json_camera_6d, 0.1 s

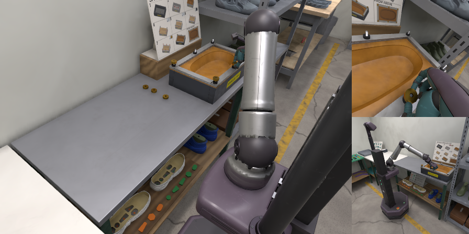R 302 -264 1233, -27 72 63, 10 -63 77, 14, tips 17 26 107, 17 66 108, 7 45 65, -10 42 57, -22 41 52. Base. Camera 1509, 7 -77 -64
{"arm": {"position": [0.302, -0.264, 1.233], "rotation": [-0.956, -0.275, -0.100, 0.102, -0.635, 0.766], "gripper": 0.014, "thumb": [0.017, 0.026, 0.107], "index": [0.017, 0.066, 0.108], "middle": [0.007, 0.045, 0.065], "ring": [-0.010, 0.042, 0.057], "little": [-0.022, 0.041, 0.052]}, "base": [0.000, 0.000, 0.000]}

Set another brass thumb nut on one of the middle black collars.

{"arm": {"position": [0.298, -0.269, 1.229], "rotation": [-0.957, -0.272, -0.103, 0.098, -0.634, 0.767], "gripper": 0.016, "thumb": [0.017, 0.024, 0.106], "index": [0.018, 0.067, 0.107], "middle": [0.007, 0.044, 0.065], "ring": [-0.010, 0.042, 0.057], "little": [-0.021, 0.040, 0.052]}, "base": [0.000, 0.000, 0.000]}
